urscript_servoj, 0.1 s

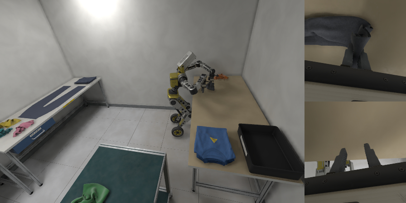R joints 116 79 -96 135 -72 100 -120, 287 -281 932, 0 0 -100, -4 -100 0, 42. L joints 106 2 -105 73 -71 82 59, 465 -41 887, 0 1 -100, -14 -99 -2, 12. Torso joints 300. Base. Camera -172 -1970 1913, -11 84 -54, 99 5 -13
servoj([2.0173, 1.3785, -1.6721, 2.3623, -1.2642, 1.7437, -2.0987]) # right
rq_move(157) # right
servoj([1.8544, 0.0338, -1.8338, 1.2783, -1.2330, 1.4325, 1.0368]) # left
rq_move(228) # left
set_torso([0.300])
set_base([0.000, 0.000, 0.0000])

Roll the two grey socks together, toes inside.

servoj([1.8108, 0.1306, -1.7928, 1.3468, -1.2263, 1.3386, 0.9973]) # left
rq_move(231) # left
set_base([0.000, 0.000, -0.0001])
